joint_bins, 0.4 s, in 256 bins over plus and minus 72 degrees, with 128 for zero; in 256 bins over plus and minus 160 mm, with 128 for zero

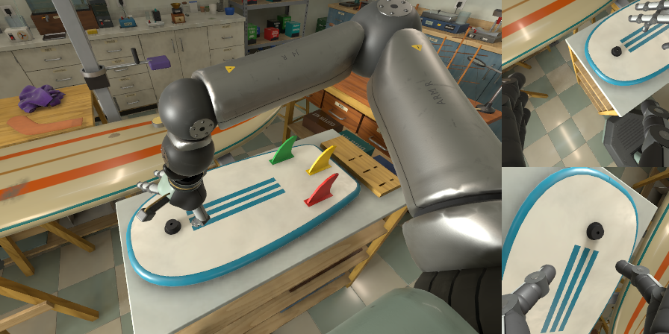R joints 111 27 -103 122 -71 -5 157, 495 -46 205, 33 14 -93, 82 45 36, 69, tips 0 -44 145, 23 103 129, 0 43 147, -23 101 130. L joints 10 105 26 143 -62 18 -147, 432 253 370, 53 -34 -78, -59 -80 -5, 126, tips 0 76 145, 23 -74 147, 0 -74 147, -23 -74 147. Torso joints 762. Base. Head -27 43. Camera 128 -36 653, 65 -33 -69, -45 -89 0

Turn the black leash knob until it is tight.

done
